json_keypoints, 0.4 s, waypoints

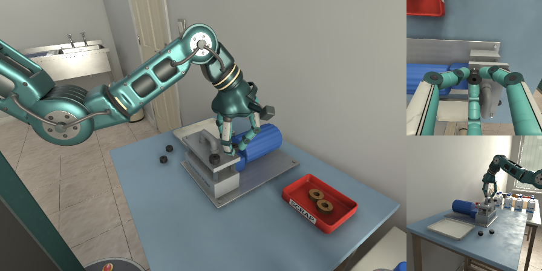R 500 302 146, 0 0 -100, -92 -39 0, 20, tips 0 -18 152, 15 9 152, -17 10 152. Base. Camera 590 -107 435, -32 79 -52, 94 34 -6
{"arm": {"points": [500.6, 301.4, 266.0, 518.7, 309.7, 146.0, 482.0, 294.1, 146.0], "thumb": [0.0, -17.6, 152.2], "index": [15.4, 8.9, 152.1], "middle": [-16.7, 9.6, 151.9]}, "base": [0.0, 0.0, 0.000]}

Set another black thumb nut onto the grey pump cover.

{"arm": {"points": [500.0, 302.3, 256.3, 512.2, 306.8, 136.3, 488.8, 297.3, 136.2], "thumb": [0.0, -6.8, 147.0], "index": [2.6, 1.0, 145.3], "middle": [-3.8, 2.3, 144.9]}, "base": [0.2, 0.0, 0.000]}
